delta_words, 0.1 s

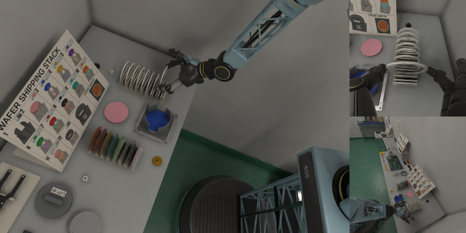R 127 875 613, -66 71 25, 32 -3 95, 95, tips 0 -62 176, 30 115 164, 0 56 178, -30 117 164. Camera 1008, 17 88 44, 98 -19 0

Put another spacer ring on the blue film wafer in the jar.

R left 2 up 21 near 10 tipaway 9 ccw 11 tipright 4 close 15t500503500i500498501m500496500r500501499
